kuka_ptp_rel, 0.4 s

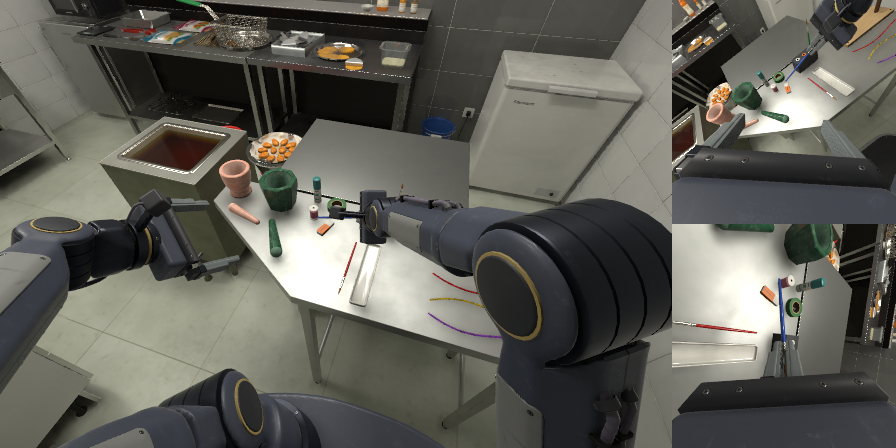R joints -56 47 -28 96 9 8 94, 546 118 1019, 60 37 -71, 69 22 69, 5. L joints 38 -31 -9 129 41 52 59, 315 337 1138, 77 -24 -59, -54 -73 -41, 110. Torso joints 530. Camera 47 25 1543, 64 20 -74, 30 -95 0

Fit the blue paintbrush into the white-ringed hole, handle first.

R: PTP_REL {A1 5.82, A2 -0.90, A3 3.81, A4 -5.33, A5 -8.10, A6 3.47, A7 -12.01}
R: GRIP(0.0)
